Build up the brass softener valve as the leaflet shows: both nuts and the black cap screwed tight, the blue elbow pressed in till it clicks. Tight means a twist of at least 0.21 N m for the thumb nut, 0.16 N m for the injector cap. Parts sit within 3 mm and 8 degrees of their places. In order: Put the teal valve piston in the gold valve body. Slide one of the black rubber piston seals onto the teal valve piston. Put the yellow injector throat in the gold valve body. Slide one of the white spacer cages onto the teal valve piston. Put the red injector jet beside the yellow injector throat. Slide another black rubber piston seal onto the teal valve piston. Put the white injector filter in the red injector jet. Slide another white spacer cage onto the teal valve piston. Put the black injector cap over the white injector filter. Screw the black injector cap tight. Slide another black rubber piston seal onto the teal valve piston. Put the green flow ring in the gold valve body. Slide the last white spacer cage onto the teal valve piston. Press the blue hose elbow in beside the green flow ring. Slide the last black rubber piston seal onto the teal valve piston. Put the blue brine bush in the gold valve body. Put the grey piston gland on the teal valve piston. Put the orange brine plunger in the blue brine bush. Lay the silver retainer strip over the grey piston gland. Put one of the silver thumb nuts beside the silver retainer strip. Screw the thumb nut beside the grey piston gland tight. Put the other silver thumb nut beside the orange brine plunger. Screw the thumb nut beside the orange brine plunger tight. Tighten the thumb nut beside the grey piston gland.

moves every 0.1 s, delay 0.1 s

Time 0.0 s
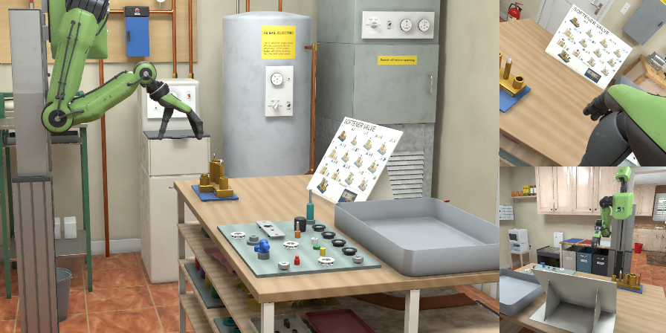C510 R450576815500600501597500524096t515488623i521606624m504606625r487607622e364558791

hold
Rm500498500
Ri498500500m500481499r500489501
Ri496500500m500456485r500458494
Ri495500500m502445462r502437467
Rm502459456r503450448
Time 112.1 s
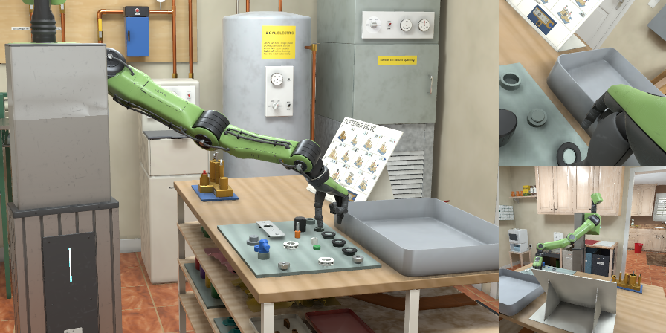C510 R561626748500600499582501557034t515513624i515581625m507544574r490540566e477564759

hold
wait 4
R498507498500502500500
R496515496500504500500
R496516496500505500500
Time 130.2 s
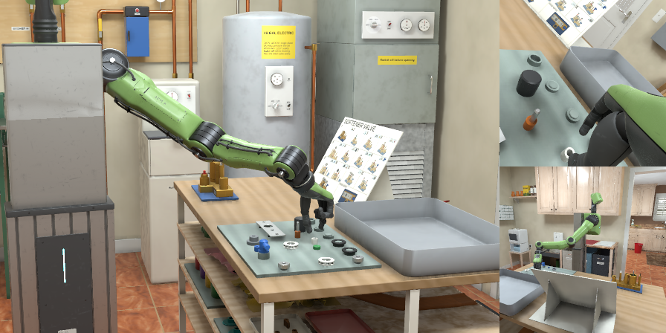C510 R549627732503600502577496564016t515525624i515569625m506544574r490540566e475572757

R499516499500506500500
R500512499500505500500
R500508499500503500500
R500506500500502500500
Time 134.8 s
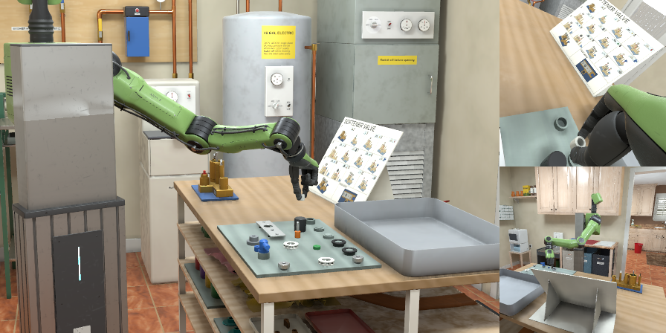C510 R540611775503600504554495584004t516533624i515562626m507544567r490542560e467571785

B500500578
R500500500t499504499i501495498 B500500581
B500500583
B500500583
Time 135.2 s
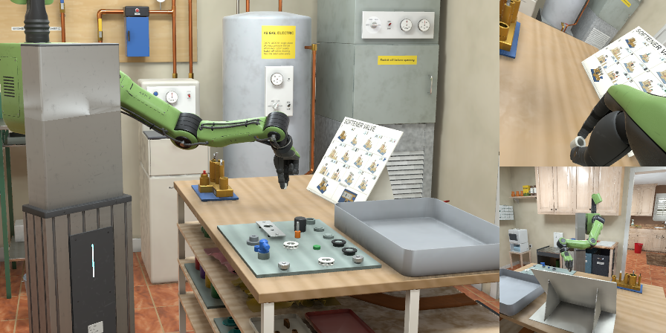C510 R527611813502600504532495595004t515533624i516561625m507544568r490542560e453570806

B500500583
B500500581
B500500578
B500500574
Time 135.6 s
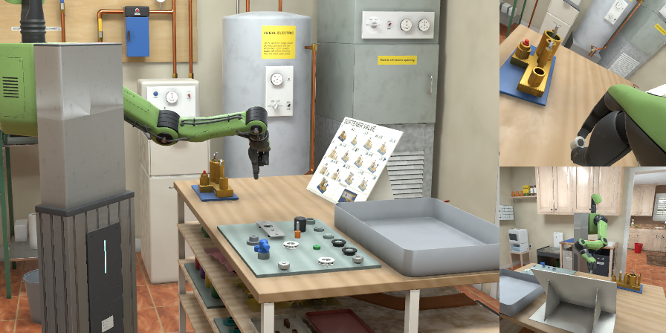C510 R504611848501600505509495600005t515533624i516561625m507544568r490542560e435570824

B500500569
B500500563
B500500557
B500500550
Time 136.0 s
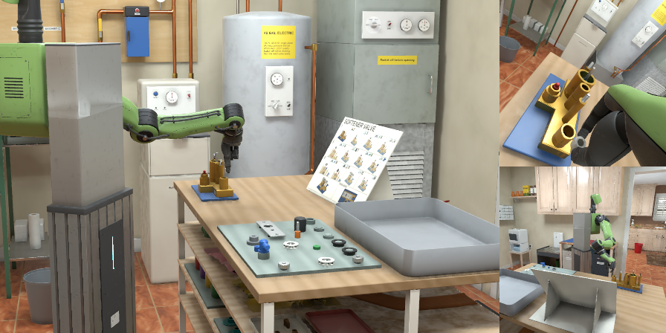C510 R481611871500600505489495599005t515533624i516561625m507544568r490542560e417570834

B500500541
R500500499t501505499i500496499 B500500532
B500500523
B500500514
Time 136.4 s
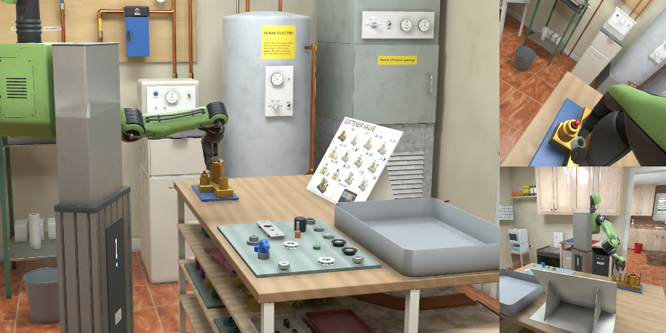C510 R467611882500600505479495598005t515533624i515561625m507544568r490542560e407571838

R501499499500501500500
hold
hold
hold
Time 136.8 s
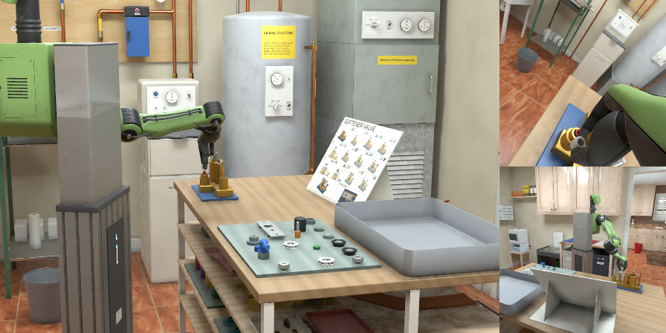C510 R466611882499600505479495598004t515533624i515562625m507544568r490542560e406571838

R499500500
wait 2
R501500510
R501500520499499500500
R500502523499498500500
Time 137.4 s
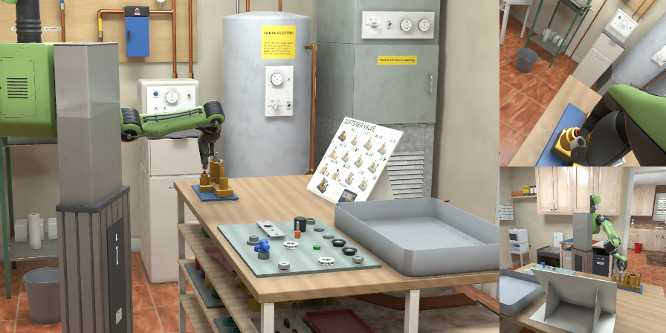C510 R466611885499600505479495598004t515533624i515562625m507544568r490542560e407569839

R500505519499499499500
R500504510
R499501503
hold
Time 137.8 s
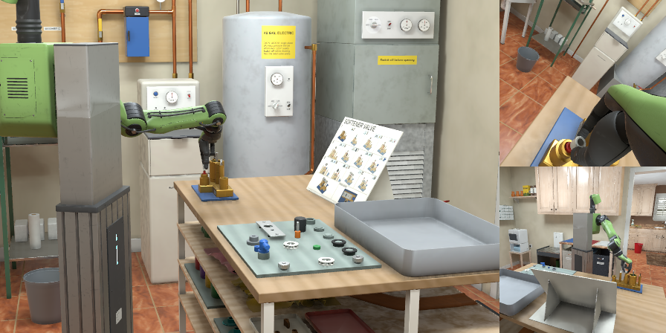C510 R466612891500600503478497597004t515533624i515562625m507544568r490542560e409567839

hold
hold
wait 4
R498501501500498500500
R497502502500497500500
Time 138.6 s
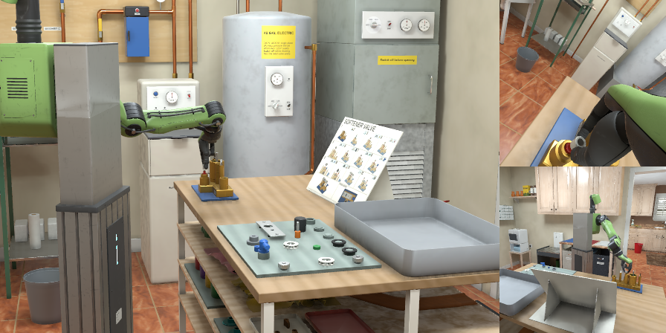C510 R466612892500600503478497597004t515533624i515562625m507544568r490542560e409567839

R498504502
R500505501500500500500
R500507499500501500500
R500506499
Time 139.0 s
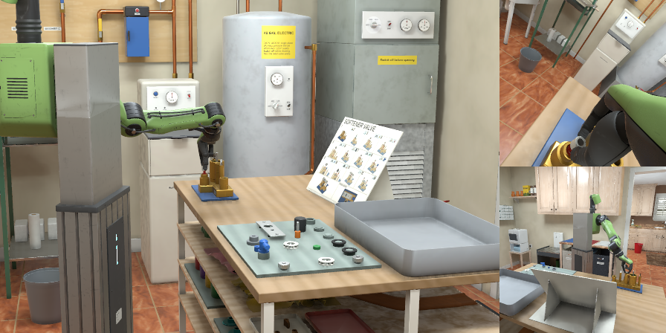C510 R465614892500600503476497597004t515533624i515562625m507544568r490542560e409567839

R500504500500501500500
hold
hold
hold
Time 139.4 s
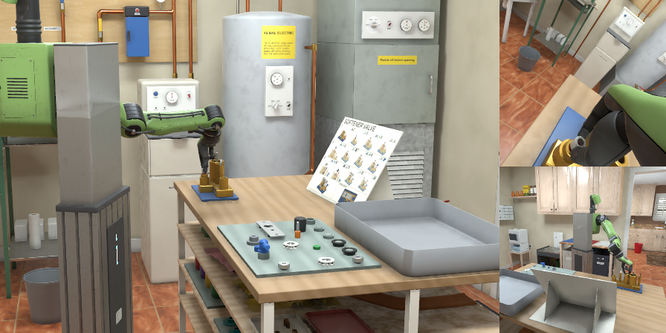C510 R465616892500600503477497597004t515533624i515562625m507544568r490542560e409567839

Rt501502500i500498500
Rt500499500i500499500
Rt500498500i500501500
Rt500497500i500503500
Rt500497500i500504500
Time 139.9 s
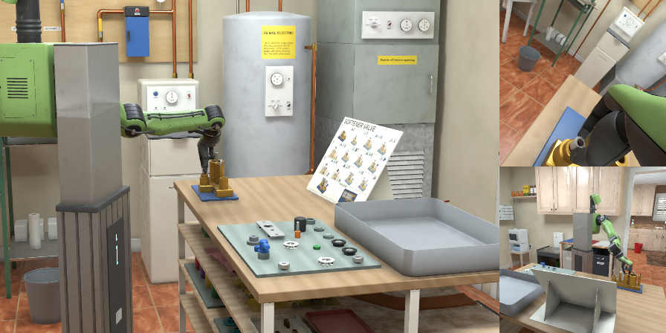C510 R465616892500600503477497597007t515531625i515562625m507544568r490542560e409567839

Rt500495500i500504500m500500501r500500501
Rm500499503r500499503
Rm500499504r500499504
Rr500499504
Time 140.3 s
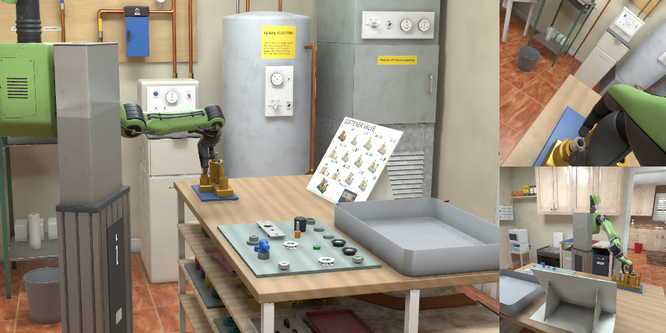C510 R465616892500600503477497597013t515527625i516566625m507544569r490541561e409567839

Rm500500502
R500497499500499500500m500500502
R500491499m500500502r500500501
R499485497500498500500t500492500i500508500
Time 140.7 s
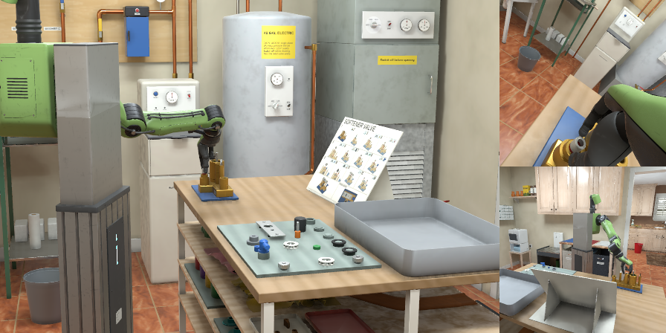C510 R465615892500600503476497597014t515526625i515567625m507543573r490540565e409567839

R497481491500496501500t500487500i500513500
R496484482500496502500m499501501
R495493471500496502500
R495502469499497502500
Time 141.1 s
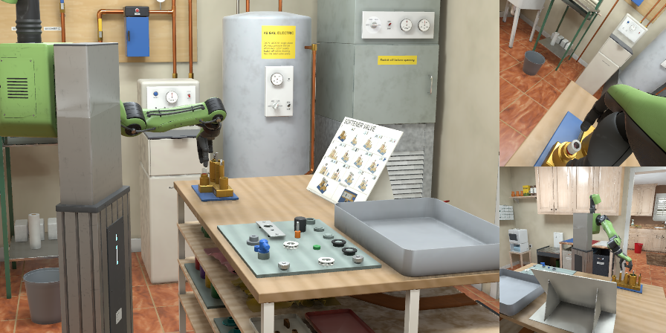C510 R464608887498600503471496596032t515515625i515579625m506543574r490540566e408568839

R496508476499498501500
R498509486
R499505494499499500500
R500501498
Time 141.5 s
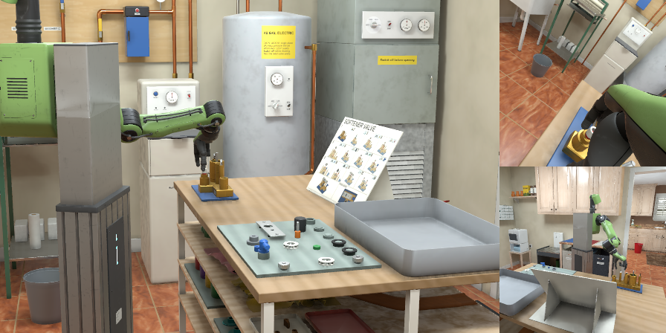C510 R462611878497600503469497595033t515513625i515580625m506544574r490540566e406571837

hold
hold
B500500498
B500500492
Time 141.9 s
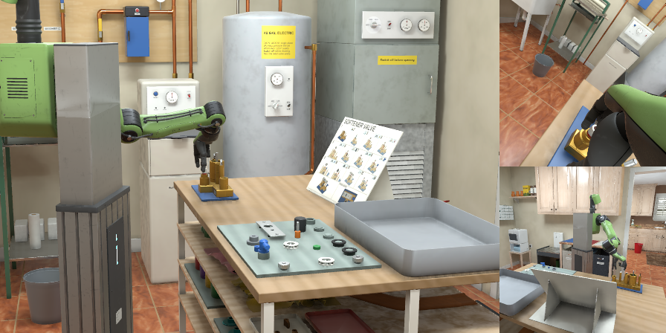C510 R463611878497600502468497595033t515513625i515580625m506544574r490540566e407571837

B500500482
B500500472
R501500499 B500500463
B500500454
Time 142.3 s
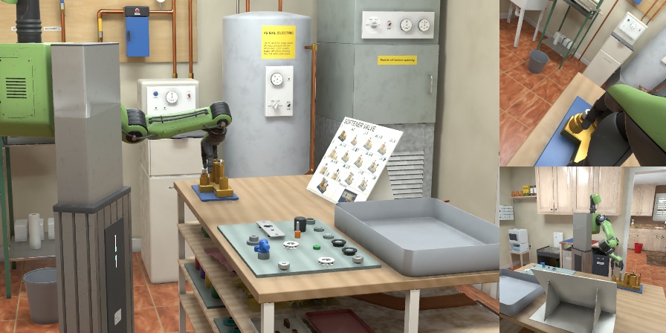C510 R473611870497600502476497597033t515513625i515580625m506544574r490540566e414571834

B500500446
R500499499 B500500440
B500500434
B500500428
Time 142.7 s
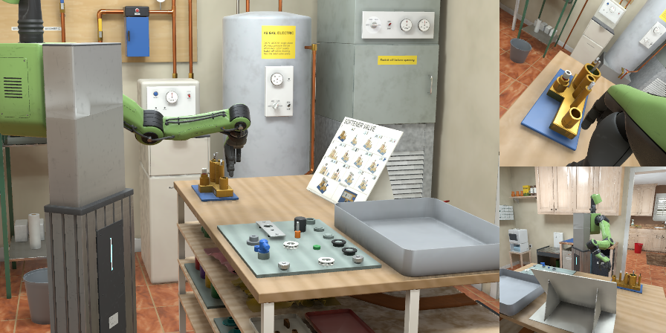C510 R492611854498600502490497599033t515513625i515580625m506544574r490540566e426571828

B500500424
B500500421
R500500499 B500500419
R500500499500501500500 B500500417
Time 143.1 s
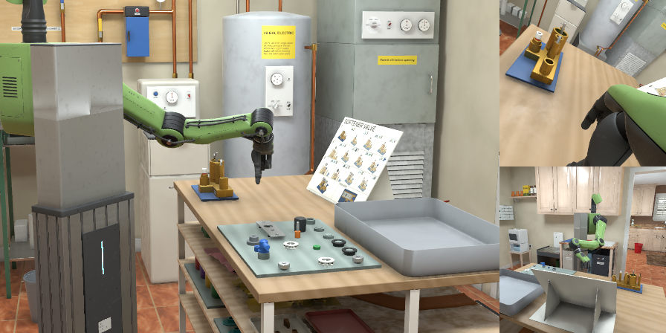C510 R517611819498600503516497599033t515513625i515580625m506544574r490540566e449571810

B500500417
B500500418
B500500420
B500500423
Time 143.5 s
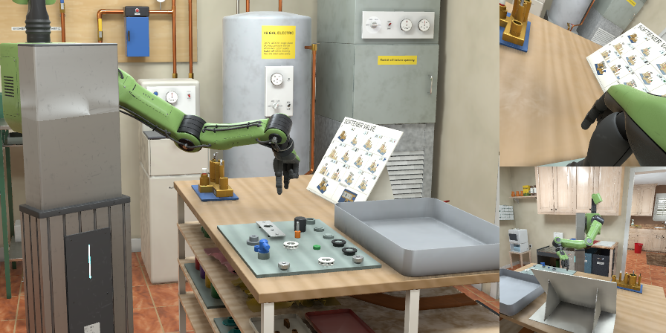C510 R533611782499600503540497591033t515513625i515580625m506544574r490540566e464571789

B500500427
B500500433
B500500440
B500500447
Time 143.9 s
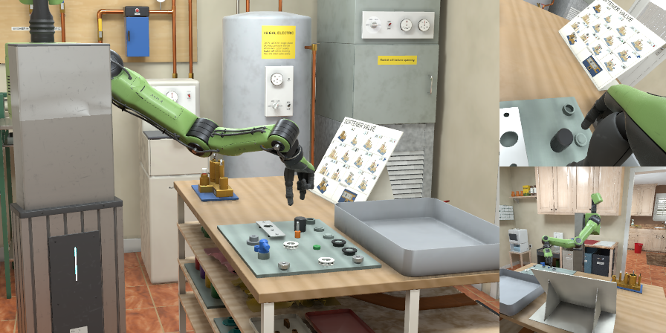C510 R538611748500600504558497581033t515513625i515580625m506544574r490540566e473571770

R500500501 B500500455
B500500463
R500500501500499500500 B500500472
B500500482
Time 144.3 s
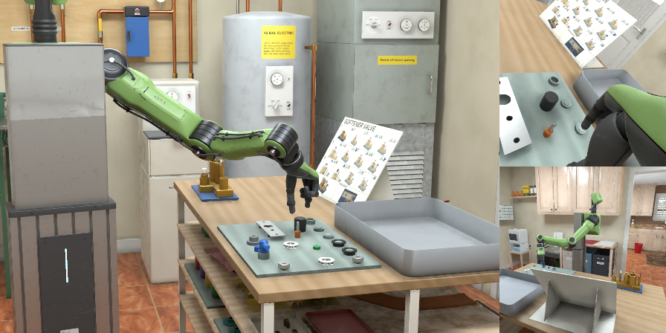C510 R538611730500600504567497575033t515513625i515580625m506544574r490540566e476571758

B500500491
R500499501
hold
hold
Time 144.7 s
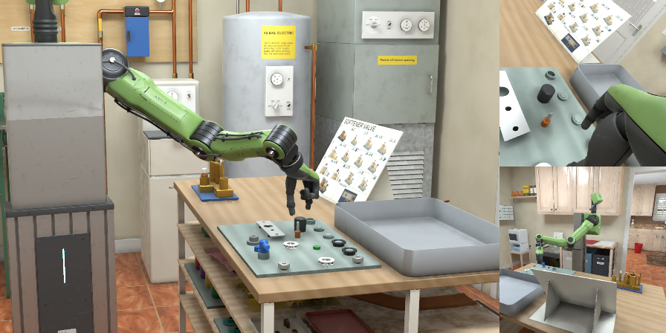C510 R538611727500600504568497574033t515513625i515580625m506544574r490540566e476571756

hold
R497508498
R493518497499499500500
R490526495498499500500
R489528495498499500500
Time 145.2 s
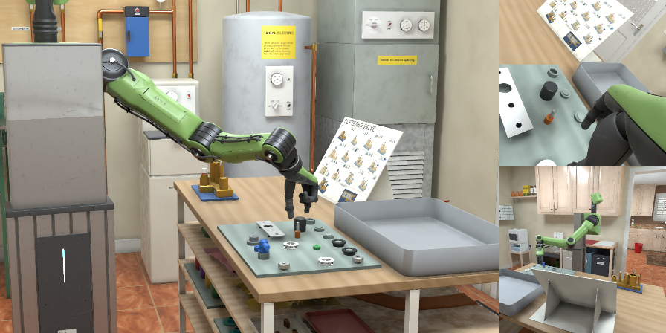C510 R536616726500600503567498574033t515513625i515580625m506544574r490540566e474574756

R490526496498499500500
R492520497498499500500
R495510498
R498503499
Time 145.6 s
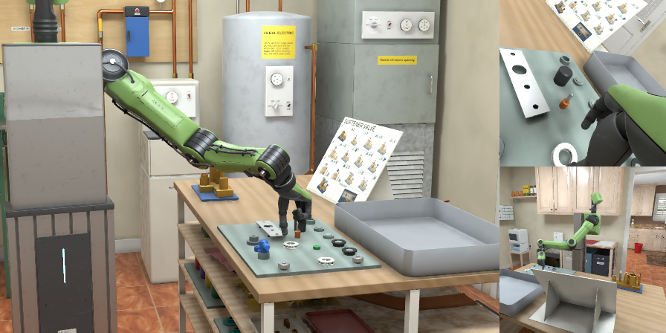C510 R533626725500600500566500575033t515513625i515580625m506544574r490540566e471578756

R500500499
hold
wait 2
R500506499500504500500
R500513499500507500500
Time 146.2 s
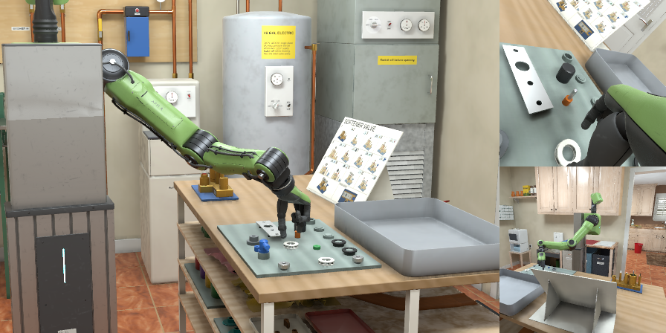C510 R532626725500600500566500575033t515513625i515580625m506544574r490540566e471578756

R499515499500508500500
R499512500500507500500
R499510500500506500500
R500507499500504500500
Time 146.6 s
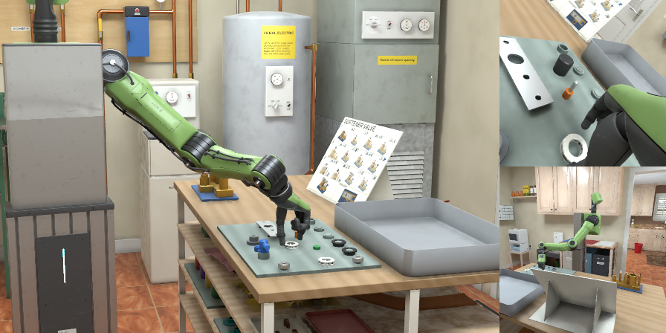C510 R532632724500600500574500567033t515513625i515580625m506544574r490540566e469580758

R500504499500502500500
hold
hold
Rt500506500i500496500
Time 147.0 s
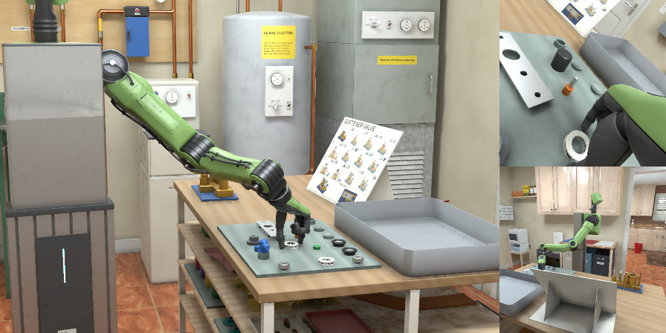C510 R532634724500600500576500565033t515513625i515580625m506544574r490540566e469581758

Rt500507500i500495500
Rt500507500
Rt500505500i500495500
Rt500504500i500495500
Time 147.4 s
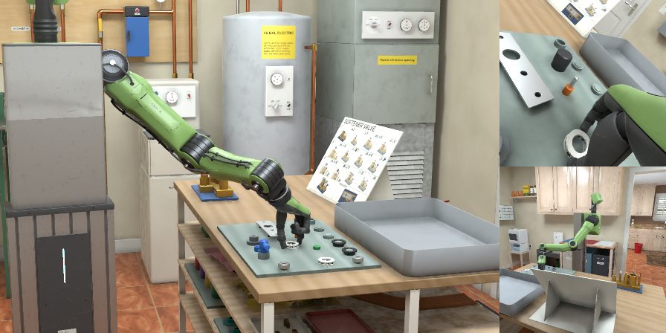C510 R532634724500600500576500565023t515521625i516575625m506544574r490540566e469581758

Rt500504500
Rt500502499i500498499
Rt500506499i500495499m501500498r500500498
Rt500505499m501500497r500500497
Ri500494499m500500497
Rt500505499m500500497r500500497
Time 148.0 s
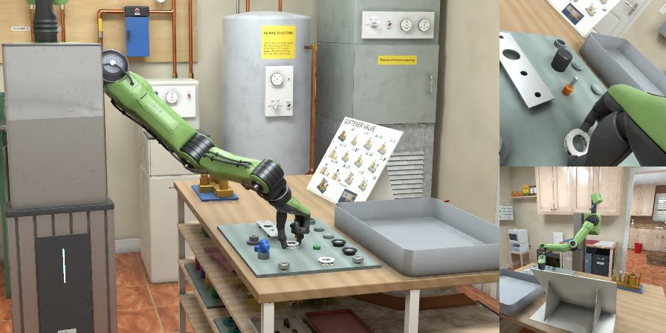C510 R532634724500600500576500565021t515522624i515573625m506544572r490540563e469581758

Rm500500497r500500497
Rm500500497
R500499500m500500497r500501498
R500493500500497500500
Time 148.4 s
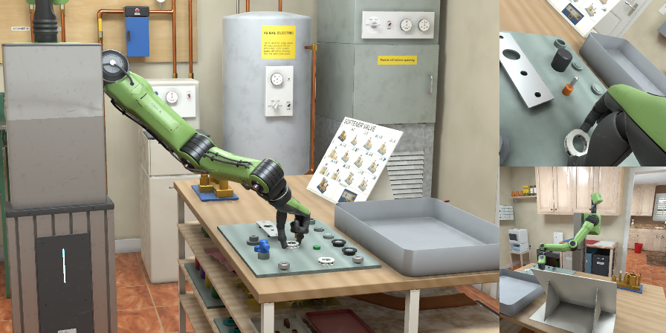C510 R532634724500600500576500565021t515522624i515573625m506544568r490541560e469581758

R502486501500494500500
R513478507502494501500
R525473516505497504500
R532469523506499506500
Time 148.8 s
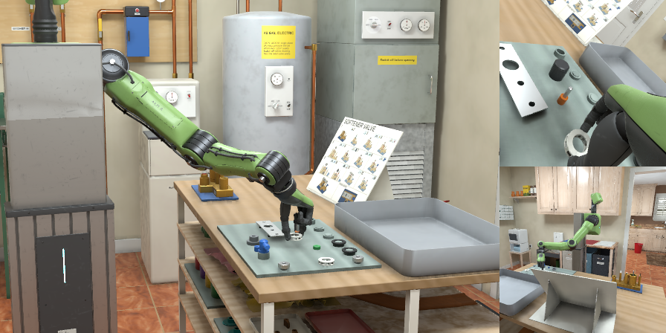C510 R538625727497600503571500570021t515522624i515573625m506544567r490541560e473575756

R533468527505499506500
R531467530503499506500
R528466532502500506500
R526466534502501506500
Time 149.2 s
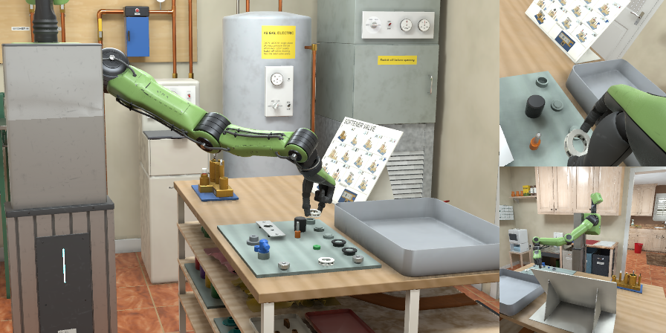C510 R551611740487599508570503571021t515522624i515573625m506544567r490541560e481562753

R523466536501501505500
R521467538500501505500
R519467539499501505500
R516468540498502505500
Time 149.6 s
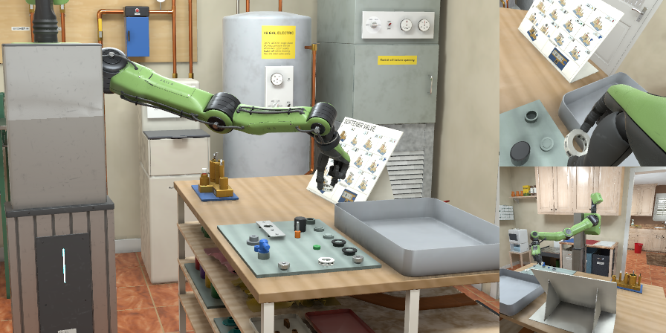C510 R560597756479597508571509570021t515522624i515573625m506544567r490541560e487548756

R513468541497502504500
R511468543497502504500
R509469544497503503500
R506470545496503503500
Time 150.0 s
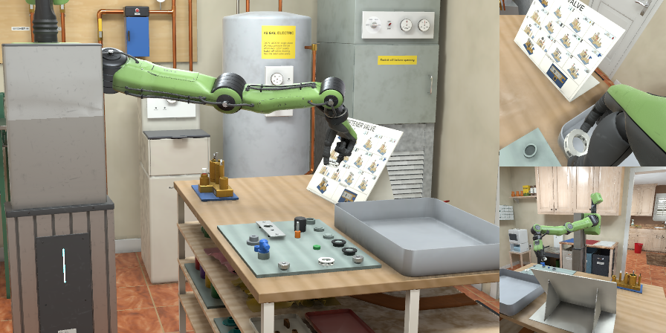C510 R565584774473596505573517567021t515522624i515573625m506544567r490541560e491536763

R504470545496503502500
R502471546496503502500
R499472546495504501500
R497472547495504501500
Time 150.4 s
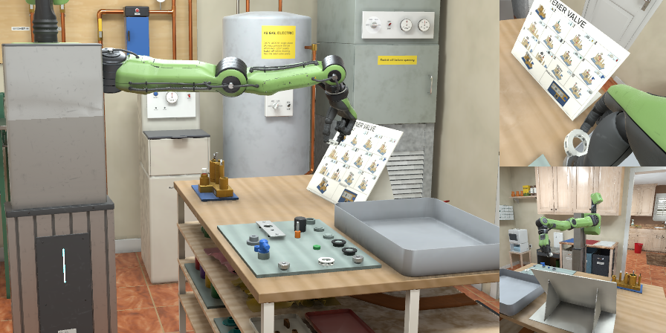C510 R566572794470595499575524561021t515522624i515573625m506544567r490541560e491526774

R496472547495504500500
R494475548495505499500
R491478548494505499500
R488482550494505499500
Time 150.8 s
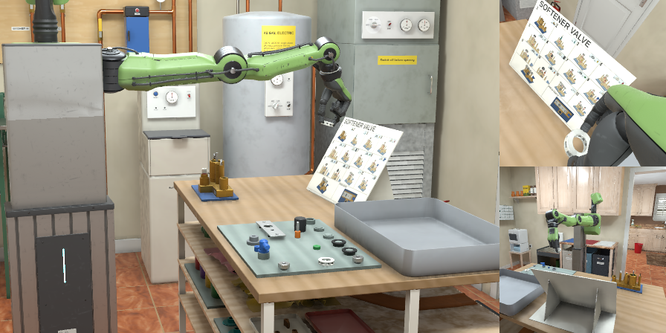C510 R564562811470595494579528555021t515522624i515573625m506544567r490541560e490520783

R486486551494504499500
R483491551494504498500
R481495551495505498500
R479500550495505498500
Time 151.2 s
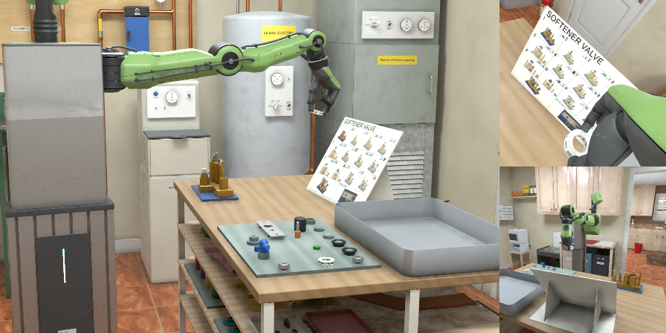C510 R557557833472595487583531547021t515522624i515573625m506544567r490541560e486516797

R477504549495505498500
R475507548495505497500
R474509546495505497500
R472511545496504496500
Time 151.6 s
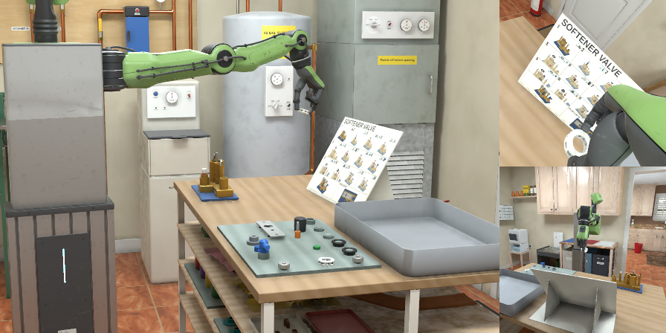C510 R546560856474595481588531537021t515522624i515573625m506544567r490541560e479518814

R471511544497504496500
R469512543498505496500
R467513541498505495500
R465514540498504495500
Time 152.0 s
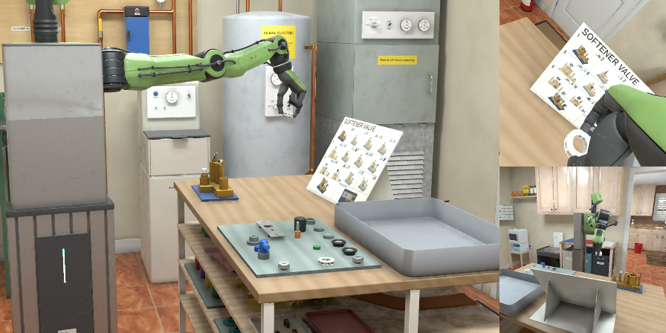C510 R535564872478595479591528530021t515522624i515573625m506544567r490541560e473523822

R464515538499503495500
R462516535500504494500
R461518533501504494500
R460520530502503495500
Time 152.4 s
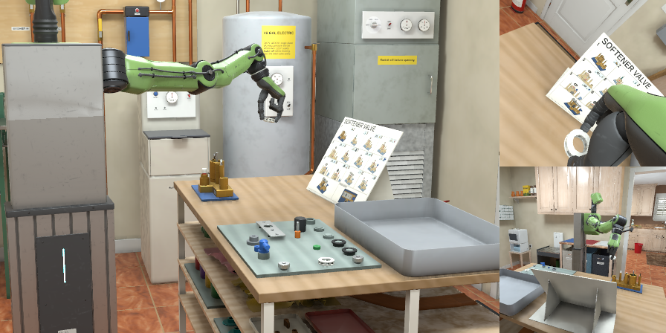C510 R520571888485597479595520524021t515522624i515573625m506544567r490541560e465532831

R459520528503502495500
R457521525504502495500
R456523522505502495500
R455524518506502495500
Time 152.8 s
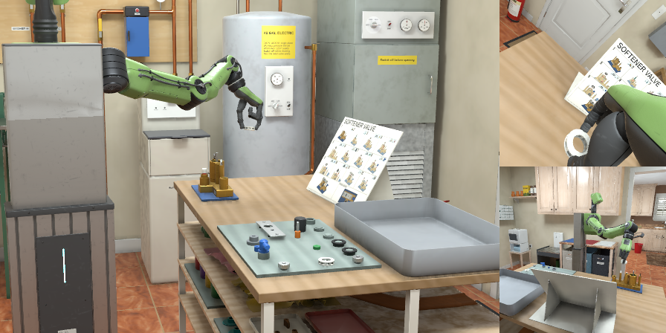C510 R500582901493599485597510521021t515522624i515573625m506544567r490541560e456548834

R455524515507501496500
R458523511507500497500
R463521507507500498500
R471516504505500499500
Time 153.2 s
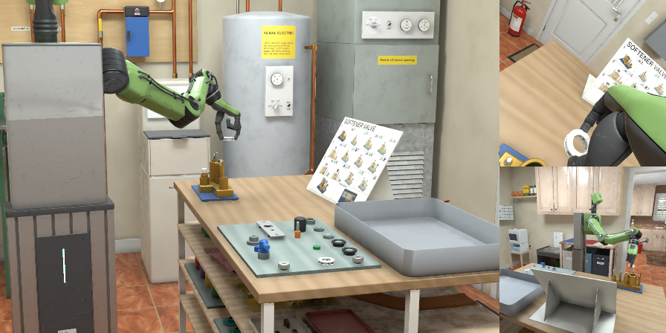C510 R482592906499600495598502521021t515522624i515573625m506544567r490541560e451561831

R479512502504500500500
R485511501503500500500
R488514501502500501500
R493516501t499506499r500501499
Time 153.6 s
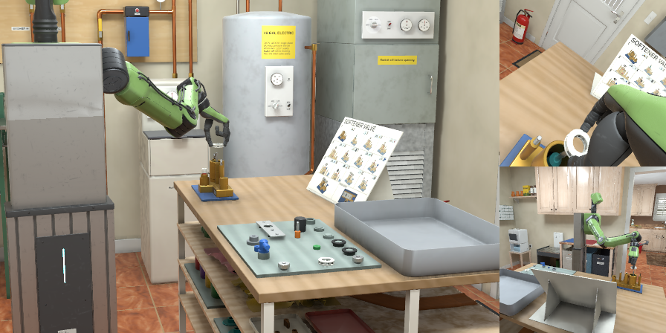C510 R475597907500600500598501521021t515522624i515573625m506544567r490541560e449566829

R498518500
R500519500500499500500
R500518500
R500511500501499500500
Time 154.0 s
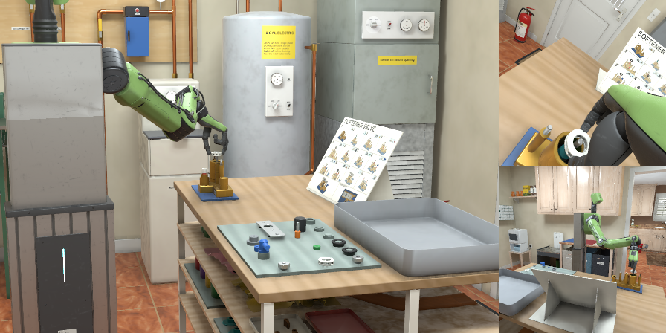C510 R475605907499600500598501522021t514522624i515573625m506544567r490542559e448569828

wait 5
R500500500500500500500
hold
hold
R501500500
R502501500499500500500
